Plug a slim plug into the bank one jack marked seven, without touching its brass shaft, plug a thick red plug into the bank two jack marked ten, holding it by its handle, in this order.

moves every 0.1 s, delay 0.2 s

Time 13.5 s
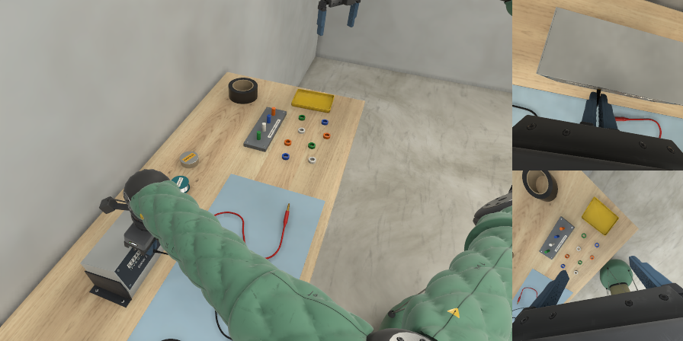C545 R564617523500600500585500552110e690580528 L441678366480598508537500593006e537592271

hold
hold
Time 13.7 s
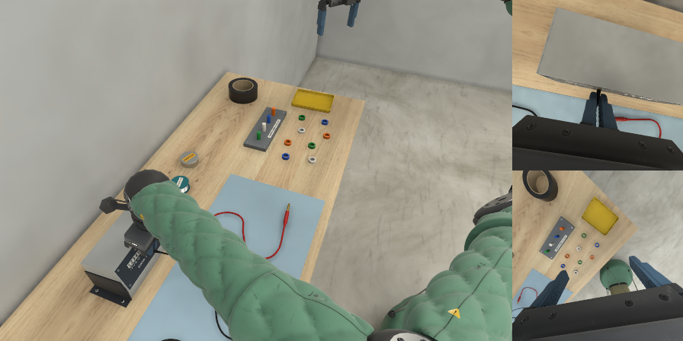C545 R563616523500600500585500552110e690580528 L441678366480598508537500593006e537592271

hold
R502498499
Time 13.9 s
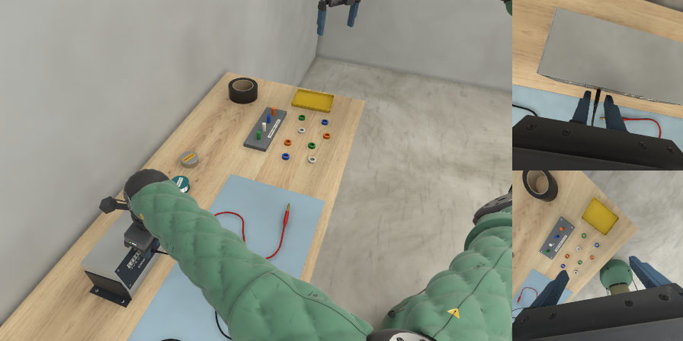C545 R564616523500600500585500552110e690580528 L442677366480598508537500593026e537592271

hold
L501499499
hold
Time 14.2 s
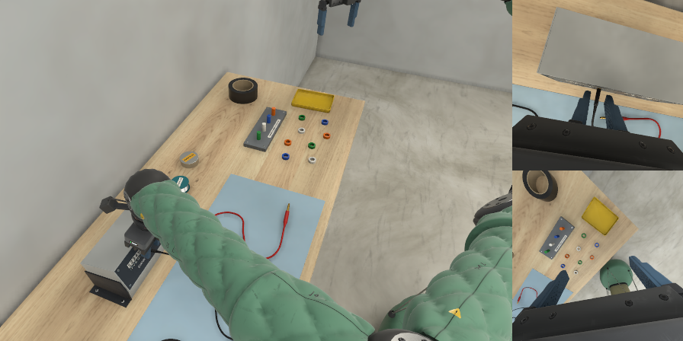C545 R564616523500600500585500552110e690580528 L442678366480598508537500593026e537592271

hold
L503488499
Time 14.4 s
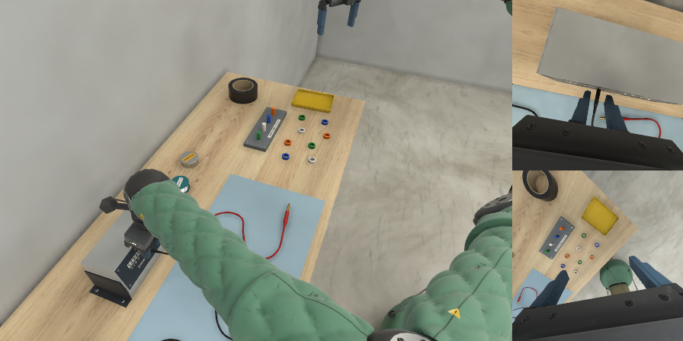C545 R564616523500600500585500552110e690580528 L442678366480598508537500593026e537592271

L505477499e499496503
L507469500500495501500
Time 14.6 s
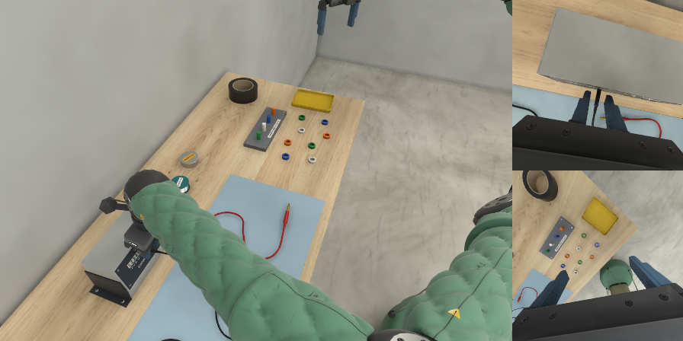C545 R564616523500600500585500552110e690580528 L442678366480598508537500593026e537592271

L509467501501490502506
L510474502501486503500
